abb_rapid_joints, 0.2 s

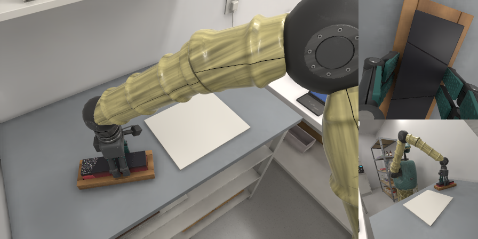R joints 144 -8 37 97 -20 -50 150, 668 155 917, 0 0 -100, -98 22 0, 66. Torso joints 483. Camera 247 110 1568, 60 -22 -76, -37 -93 -2
MoveAbsJ [143.9,-7.8,37.0,97.4,-20.1,-50.4,150.5], vmax, fine, tool0;
g_MoveTo 65.7;
Set_torso [482.8];

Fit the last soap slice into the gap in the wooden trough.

MoveAbsJ [145.0,-7.4,37.4,97.1,-19.5,-51.8,150.0], vmax, fine, tool0;
g_MoveTo 79.7;
